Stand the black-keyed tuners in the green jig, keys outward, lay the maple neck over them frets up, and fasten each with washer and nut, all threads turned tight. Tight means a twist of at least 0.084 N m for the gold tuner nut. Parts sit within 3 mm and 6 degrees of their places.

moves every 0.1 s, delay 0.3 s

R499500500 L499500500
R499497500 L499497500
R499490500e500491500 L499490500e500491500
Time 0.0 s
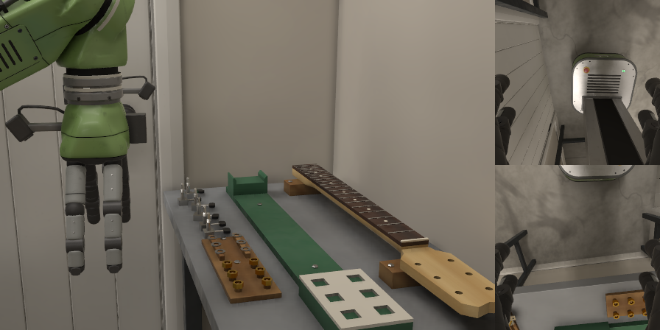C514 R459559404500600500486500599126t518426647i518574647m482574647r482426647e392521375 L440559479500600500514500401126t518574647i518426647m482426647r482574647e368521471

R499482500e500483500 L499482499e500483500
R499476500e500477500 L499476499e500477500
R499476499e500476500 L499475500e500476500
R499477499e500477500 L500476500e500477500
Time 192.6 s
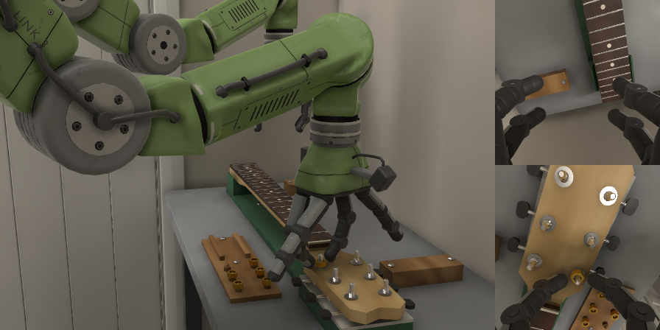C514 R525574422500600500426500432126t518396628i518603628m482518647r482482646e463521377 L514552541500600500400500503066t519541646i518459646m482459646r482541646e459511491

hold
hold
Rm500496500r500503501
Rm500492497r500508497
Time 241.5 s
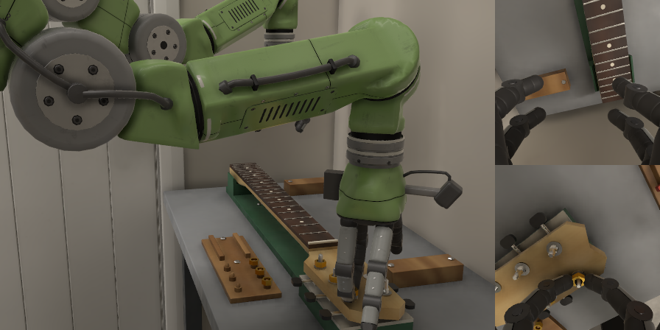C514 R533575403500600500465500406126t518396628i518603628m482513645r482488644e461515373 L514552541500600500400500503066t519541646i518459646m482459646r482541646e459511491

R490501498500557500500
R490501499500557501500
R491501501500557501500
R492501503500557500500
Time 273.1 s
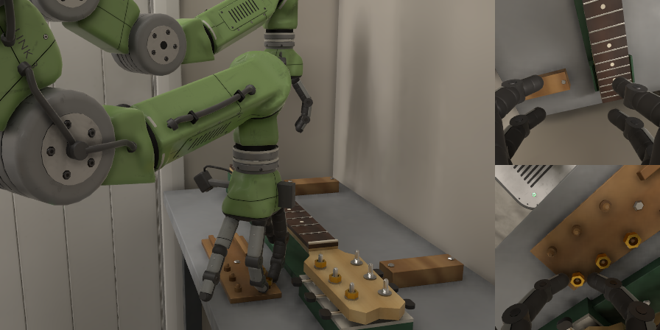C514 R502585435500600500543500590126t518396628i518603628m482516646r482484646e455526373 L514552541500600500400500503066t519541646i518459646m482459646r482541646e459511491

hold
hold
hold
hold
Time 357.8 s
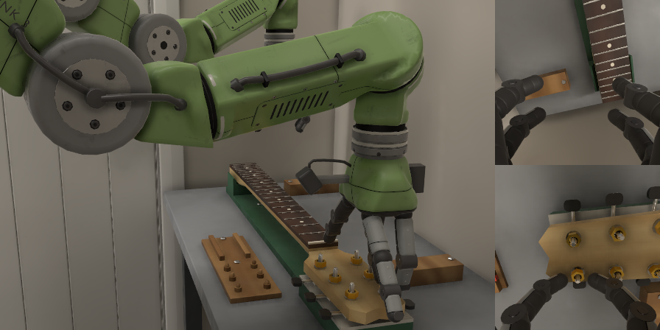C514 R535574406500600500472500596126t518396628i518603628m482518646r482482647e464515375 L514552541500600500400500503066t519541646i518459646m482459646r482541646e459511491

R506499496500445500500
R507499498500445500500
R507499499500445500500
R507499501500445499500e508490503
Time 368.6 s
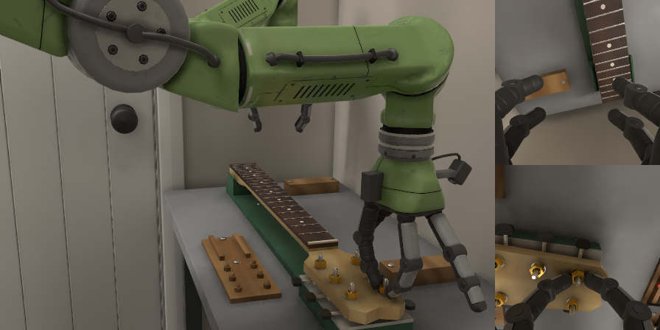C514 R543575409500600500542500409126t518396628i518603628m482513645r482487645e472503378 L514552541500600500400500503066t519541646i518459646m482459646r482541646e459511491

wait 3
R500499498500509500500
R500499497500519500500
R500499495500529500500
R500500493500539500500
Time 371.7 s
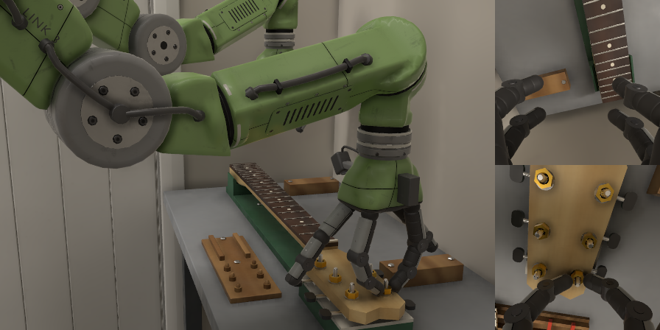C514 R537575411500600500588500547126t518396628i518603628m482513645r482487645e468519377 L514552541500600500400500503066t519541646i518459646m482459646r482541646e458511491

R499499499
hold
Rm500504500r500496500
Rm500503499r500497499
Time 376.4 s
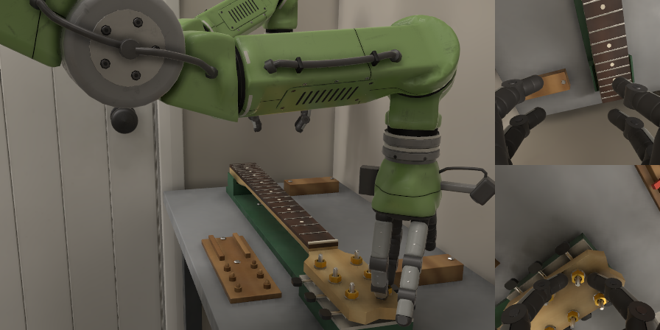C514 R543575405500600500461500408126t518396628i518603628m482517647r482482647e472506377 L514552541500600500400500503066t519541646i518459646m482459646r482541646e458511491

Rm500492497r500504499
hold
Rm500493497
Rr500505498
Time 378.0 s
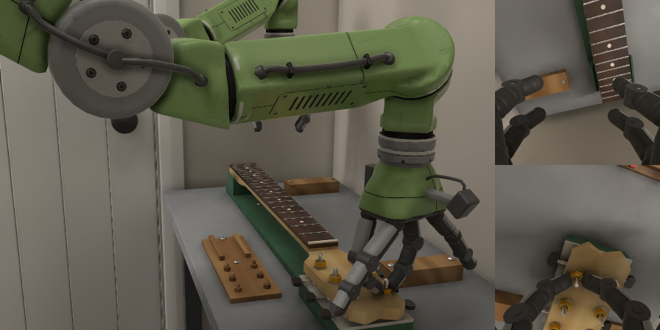C514 R541575403500600500411500454126t518396628i518603628m482511645r482486645e469508376 L514552541500600500400500503066t519541646i518459646m482459646r482541646e459511491

R492500501500553500500
R493500503500553500500
R494500504500553500500
R495500505500553500500
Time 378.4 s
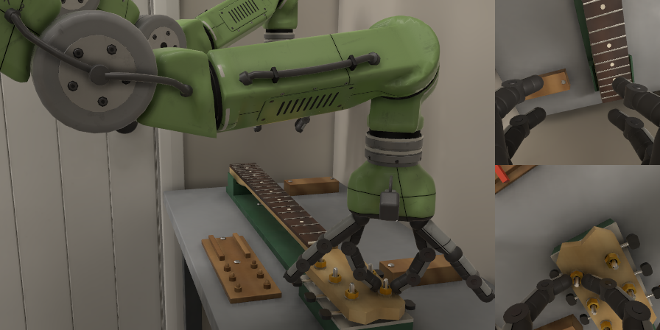C514 R538575403500600500405500532126t518396628i518603628m482511645r482486645e466511375 L514552541500600500400500503066t519541646i518459646m482459646r482541646e459511492

R496500505500553500500
R497500506500553500500
R499500506500553500500
R501500506501553500500e505503503
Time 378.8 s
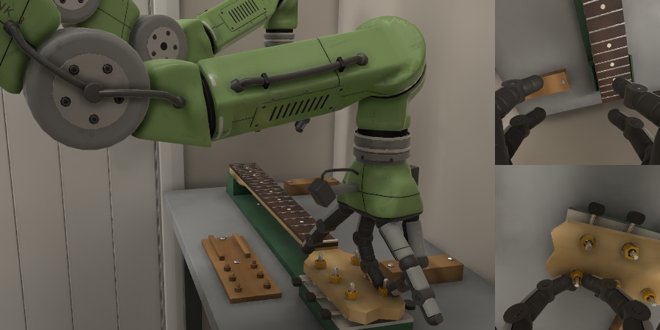C514 R535575405500600500458500591126t518396628i518603628m482511645r482486645e464515375 L514552541500600500400500503066t519541646i518459646m482459646r482541646e459511492

R501500505501549500500e505501503
R501500502500531500500
R500500500500511500500
hold
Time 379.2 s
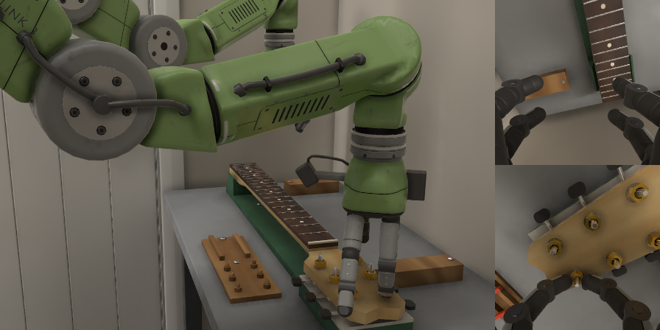C514 R535575409500600500536500593126t518396628i518603628m482511645r482487645e465517376 L514552541500600500400500503066t519541646i518459646m482459646r482541646e459511492

hold
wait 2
Rm500503499r500497499
hold
Rm500503499r500497499
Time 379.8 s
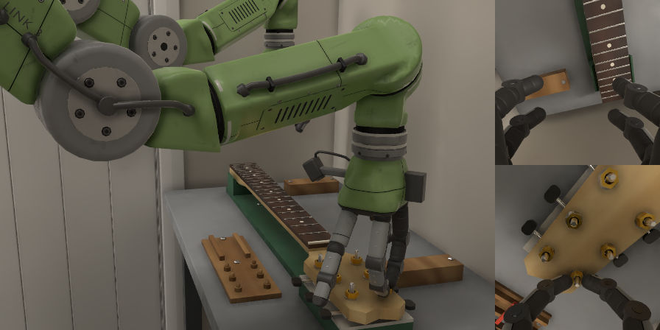C514 R536575410500600500552500585126t518396628i518603628m482511645r482487645e466517376 L514552541500600500400500503066t519541646i518459646m482459646r482541646e459511492

Rm500504499r500495500
Rm500505501r500497501
Rm500503502r500499502
Rm500500501r500501501
Rm500499501r500501501
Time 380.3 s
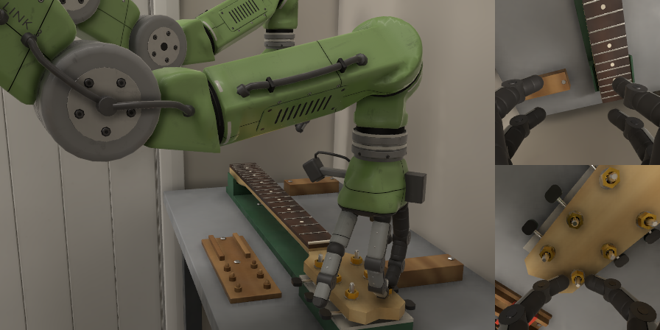C514 R536575409500600500552500585126t518397628i518603628m482515643r482482644e466517376 L514552541500600500400500503066t519541646i518459646m482459646r482541646e459511492

Rm500500501r500500501
hold
Rm500501501r500501501
Rr500501501
R499499499r500502501
R499495499r500501501
R499489499
R499482499r500499500
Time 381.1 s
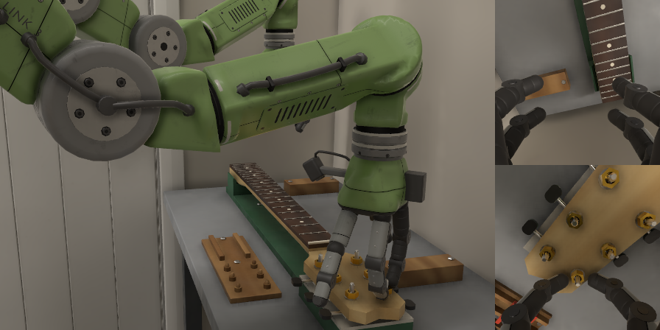C514 R536575409500600500552500585126t518396628i518603628m482518646r482482646e466517376 L514552541500600500400500503066t519541646i518459646m482459646r482541646e459511492

R499478499
R499481499
R499488499
R499495499
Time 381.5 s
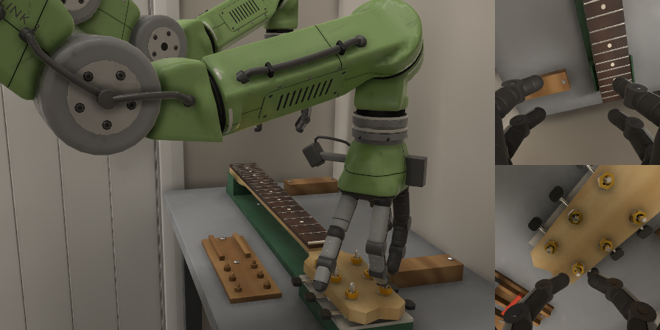C514 R536569409500600500552500585126t518396628i518603628m482518646r482483647e466516376 L514552541500600500400500503066t519541646i518459646m482459646r482541646e459511492

hold
hold
hold
Rt500501501m500500501r500499500
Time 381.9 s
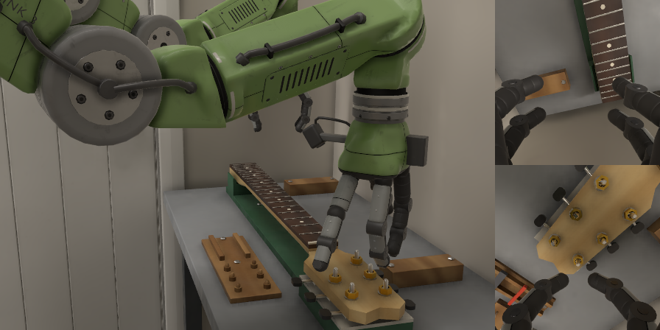C514 R535565409500600500552500585126t518396628i518603628m482518646r482483647e466514376 L514552541500600500400500503066t519541646i518459646m482459646r482541646e459511492

Rt500504504i500496504m500508503r500492502
Rt500513510i500487510m500526505r500474504
Rt500522515i500477515m500543502r500456502
Rt500524514i500475515m500547498r500453498
Rt500517509i500482510m500533495r500466495
Ri500490505
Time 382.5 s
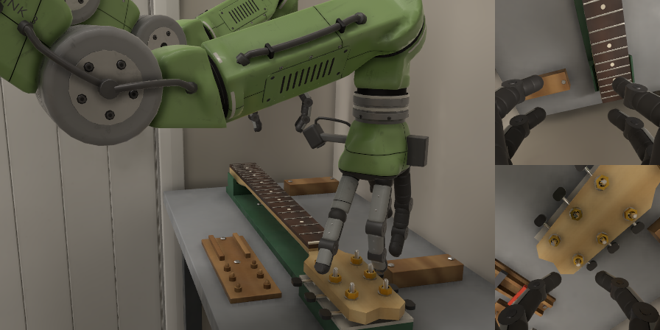C514 R535565409500600500552500585126t518405635i518596634m482533651r482468651e466514376 L514552541500600500400500503066t519541646i518459646m482459646r482541646e459511492

hold
Rt500501500
R500499499500499500500t500504500i500497500m500498500r500502500
R502500500500493500500t500509500i500491500m500492500r500508500
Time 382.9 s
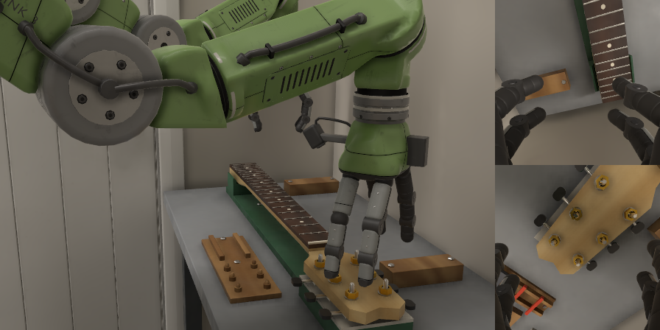C514 R535565409500600500552500585126t518425647i518575646m482572647r482427647e466514376 L514552541500600500400500503066t519541646i518459646m482459646r482541646e459511492

R504500500500485500500t500512500i500489500m500488500r500512500
R507501499500472500500t500510500i500489500m500489500r500511500
R510502499500460500500t500508500i500489500m500489500r500511500
R510504500500454500500t500506500i500489500m500489500r500511500
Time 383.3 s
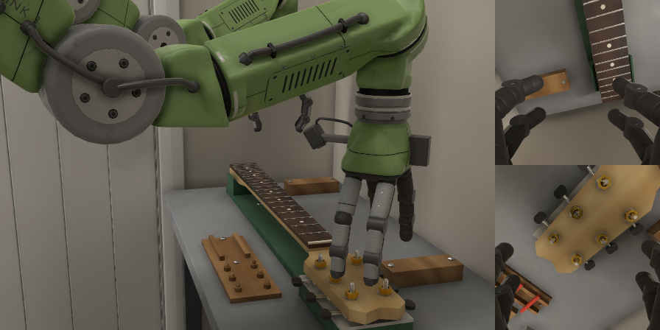C514 R536565409500600500545500589120t518432647i518568647m482568647r482432647e467514377 L514552541500600500400500503066t519541646i518459646m482459646r482541646e459511492

R509506500501453500500t500505500i500489500m500489500r500511500
R508509500501458500500t500505500i500489500m500489500r500511500
R505511500500465499500t500507500i500489497m500489496r500511496
R502512499500477499500t500508500i500489493m500489492r500511492
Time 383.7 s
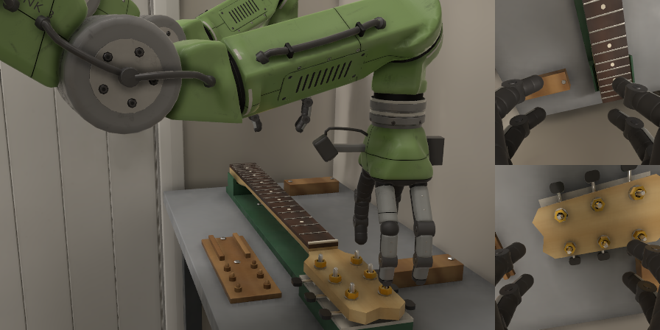C514 R541567410500600500486500599096t518443647i518554647m482554647r482446647e470512378 L514552541500600500400500503066t519541646i518459646m482459646r482541646e459511492

R500511499500489500500t500509499i500488487m500488486r500512486
R500506499t500509496i500488486m500489487r500512487
Rt500509492i500489490m500489491r500511491
R499500499t500509489i500490495m500490496r500511496
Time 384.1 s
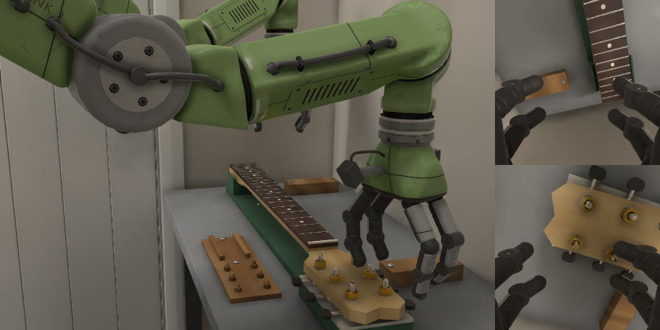C514 R543572410500600500445500583073t518451647i518540643m482539642r482461642e472512378 L514552541500600500400500503066t519541646i518459646m482459646r482541646e459511491

Rt500512487i500491499m500490499r500510499
Rt500510491i500488500m500488500r500512500
Rt500508495i500490500m500493500r500505500
Rt500506499i500495500m500495500r500505500
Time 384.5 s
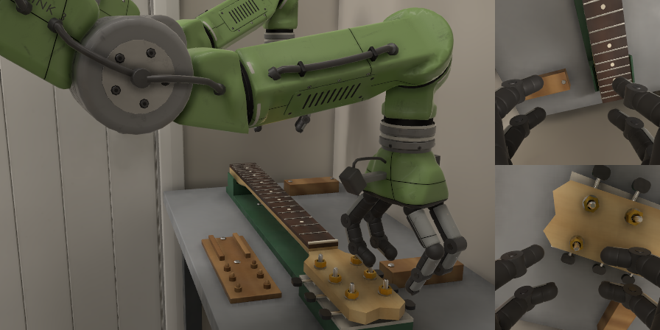C514 R543573410499600500443500582047t518464637i518526631m482526631r482474631e473512379 L514552541500600500400500503066t519541646i518459646m482459646r482541646e459511491

Rt500505500i500496500m500496500r500504500
Rt500506500i500498500m500497500
Rt500507500r500502500
Rt500506500
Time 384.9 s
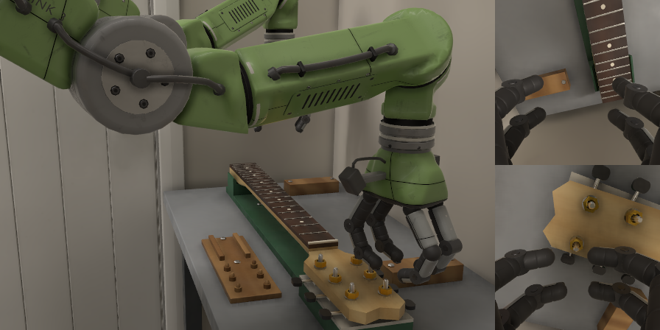C514 R543573410500600500444500583026t518474631i518517631m482517631r482482631e473512379 L514552541500600500400500503066t519541646i518459646m482459646r482541646e459511492

Rt500506500
Rt500501499i500498499m500498499r500502499
Rt500503498i500494497m500494497r500506497
Rt500501500i500499500m500499500r500501500
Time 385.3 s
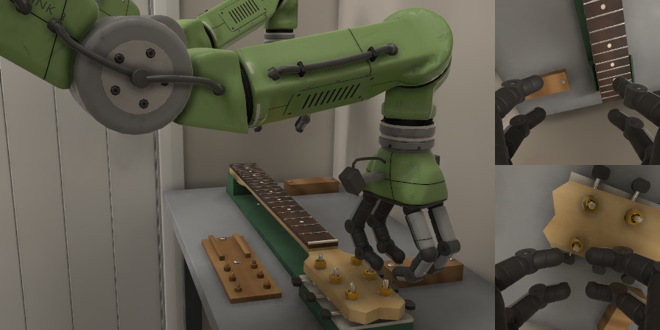C514 R543573410500600500444500583018t518481631i518515631m482515631r482485631e473512379 L514552541500600500400500503066t519541646i518459646m482459646r482541646e459511492

Rt500502501i500502501m500502501r500498501
hold
hold
hold
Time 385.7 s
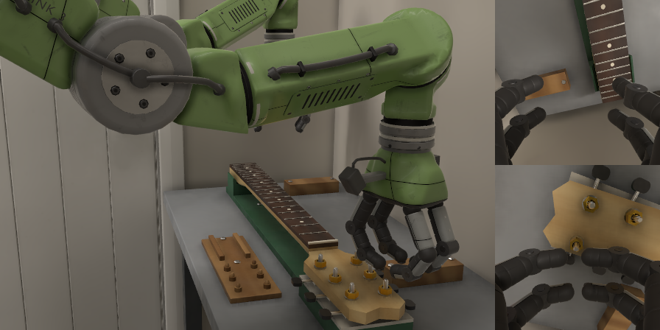C514 R543573410500600500444500583011t518485630i518512629m482512629r482488629e473512379 L514552541500600500400500503066t519541646i518459646m482459646r482541646e459511492

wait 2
R499506499500499499500
R499512499
R499510499
R499506499
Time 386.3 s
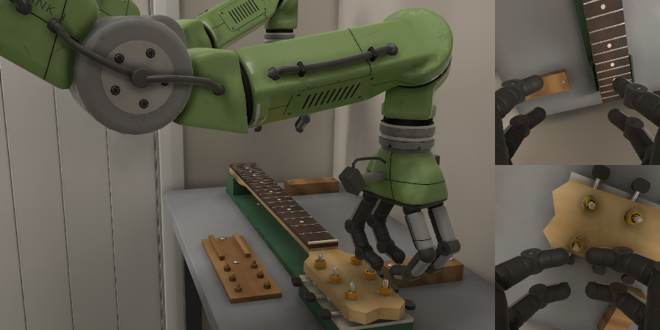C514 R543573410500600500444500583013t518485631i518515631m482515631r482485631e473512379 L514552541500600500400500503066t519541646i518459646m482459646r482541646e459511492

R500503499
hold
hold
Rt500503500i500497500m500497500r500503500
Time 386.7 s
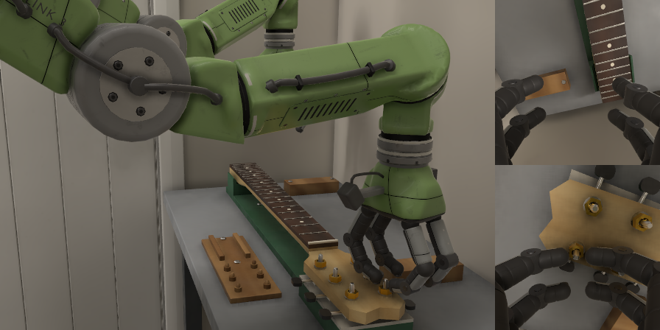C514 R543577410500600500443500582013t518485631i518515631m482515631r482485631e472514378 L514552541500600500400500503066t519541646i518459646m482459646r482541646e459511492

Rt500505500i500495500m500495500r500505500
Rt500505500i500495500m500495500r500505500
Rt500504500i500495500m500495500r500505500
Rt500499500i500500499m500495500r500505500
Rt500499499m500495500r500505500
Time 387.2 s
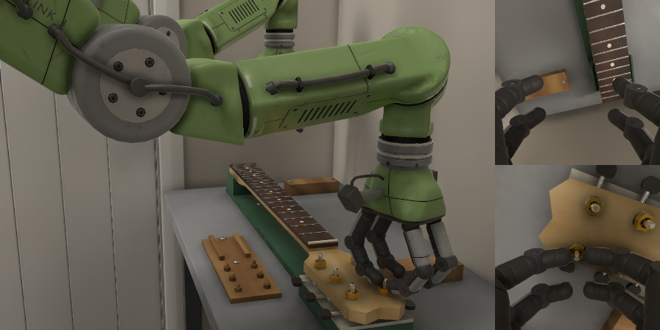C514 R543577410500600500443500582008t518488631i518512631m482512631r482488631e472514378 L514552541500600500400500503066t519541646i518459646m482459646r482541646e459511492

Rt500503498i500494497m500496498r500504498
Rt500505498i500493497m500496497r500504497
R499499499501501500500t500505498
R499500499501506500500t500506497i500492496m500496497r500504497
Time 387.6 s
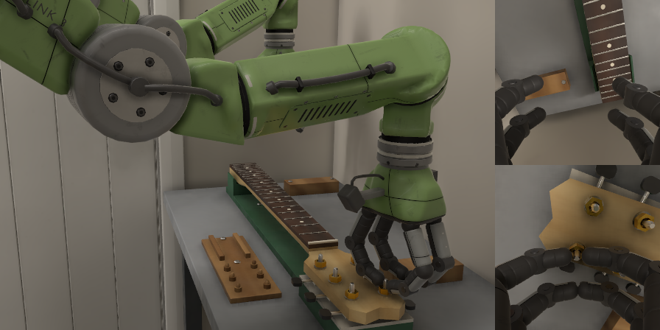C514 R543577410500600500443500582008t518488631i518512630m482507631r482493631e472514378 L514552541500600500400500503066t519541646i518459646m482459646r482541646e459511492

R500500498500514500500i500491495m500495497r500505497
R500500496500522500500t500507496i500490494m500494496r500506496
R500500495500528500500e501501499
R500500495500531500500i500488494m500493496r500507496e501500499
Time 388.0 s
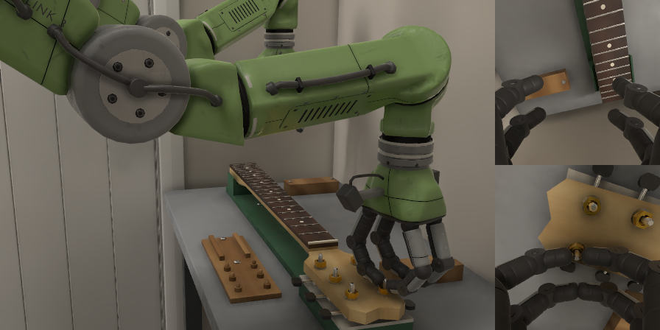C514 R543577410500600500448500586007t518488631i518512631m482506630r482494630e472514378 L514552541500600500400500503066t519541646i518459646m482459646r482541646e459511492

R500500495500530500500t500508495i500487493m500492495r500508495e500501499
R499500495500528500500
R499500496500525500500t500510494i500486492m500491494r500509494
R498500496500521500500
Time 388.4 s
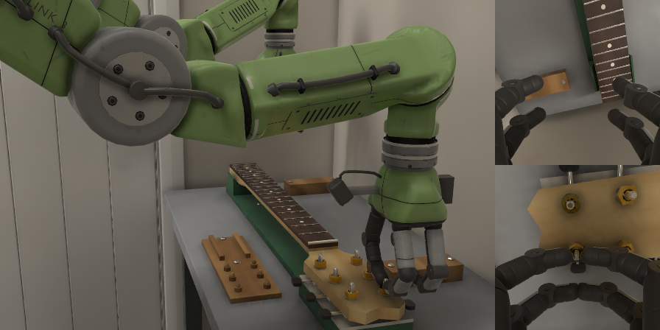C514 R544577408500600500489500599007t518488631i518511631m482506629r482494629e472514378 L514552541500600500400500503066t519541646i518459646m482459646r482541646e459511491

R498500497500518500500t500511493i500485490m500489493r500511493
R498500498500511500500i500484490m500488493r500512493
Ri500483489m500488492r500512492
Rt500512492i500482488m500487491r500513491
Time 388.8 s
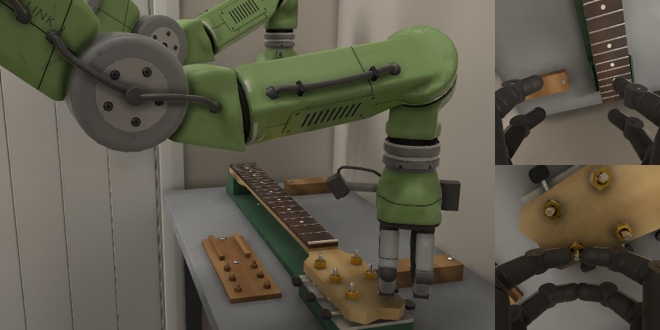C514 R544577406500600500524500597007t518488631i518511631m482506629r482494629e472515377 L514552540500600500400500503066t519541646i518459646m482459646r482541646e459511492

hold
Rt500510494i500485491m500489493r500511493
Rt500503498i500495497m500496498r500504498
Rt500499500i500501500m500501500r500499500
Rt500498500
Rt500497500i500503500m500502500r500498500
Rt500497500i500503500m500502500r500498500
